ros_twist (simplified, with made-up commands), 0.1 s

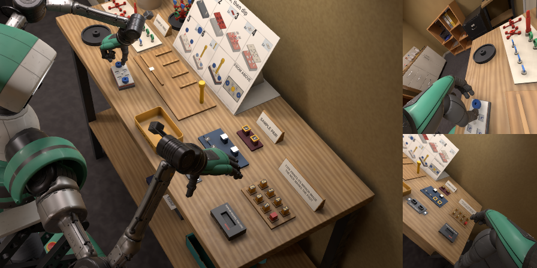R 365 -472 261, 0 0 -100, 100 0 0, 96, tips 15 -12 123, 21 106 124, 4 106 125, -13 107 122, -28 104 102. L 530 256 55, 0 1 -100, 39 -92 -1, 32, tips 15 -24 124, 24 -70 126, 6 -70 126, -10 -40 66, -21 -39 60. Base. Camera -129 -1064 1292, 41 52 -75, 79 -61 1

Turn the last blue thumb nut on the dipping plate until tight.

right_twist: {linear: {x: 0.000, y: 0.000, z: 0.000}, angular: {x: 0.00, y: 0.00, z: 0.00}}
right_gripper: {position: 0.096}
right_thumb: {thumb_x: 0.000, thumb_y: 0.000, thumb_z: 0.000}
right_index: {index_x: 0.000, index_y: 0.000, index_z: 0.000}
right_middle: {middle_x: 0.000, middle_y: 0.000, middle_z: 0.000}
right_ring: {ring_x: 0.000, ring_y: 0.000, ring_z: 0.000}
right_little: {little_x: 0.000, little_y: 0.000, little_z: 0.000}
left_twist: {linear: {x: 0.000, y: 0.000, z: 0.000}, angular: {x: 0.02, y: -0.03, z: 0.09}}
left_gripper: {position: 0.031}
left_thumb: {thumb_x: 0.000, thumb_y: 0.000, thumb_z: 0.000}
left_index: {index_x: 0.000, index_y: 0.000, index_z: 0.000}
left_middle: {middle_x: 0.000, middle_y: 0.000, middle_z: 0.000}
left_ring: {ring_x: 0.000, ring_y: 0.000, ring_z: 0.000}
left_little: {little_x: 0.000, little_y: 0.000, little_z: 0.000}
cmd_vel: {linear: {x: 0.000, y: 0.000}, angular: {z: 0.00}}
